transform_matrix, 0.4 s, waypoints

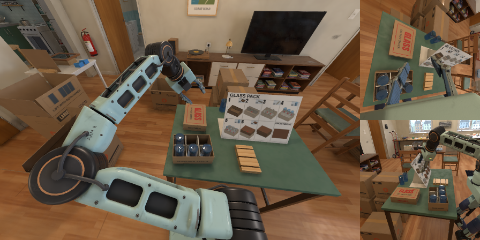R 500 42 326, 37 -50 -78, 25 -75 61, 70. Base. Camera 1 133 666, 70 -2 -72, -3 -100 0
matrix: 0.893 0.252 0.372 0.500 0.422 -0.753 -0.504 0.042 0.153 0.607 -0.780 0.326; gripper: 0.070
base: 0.000 0.000 0.000

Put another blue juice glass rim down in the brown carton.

matrix: 0.779 0.529 0.337 0.565 0.615 -0.539 -0.576 -0.018 -0.123 0.656 -0.745 0.318; gripper: 0.073
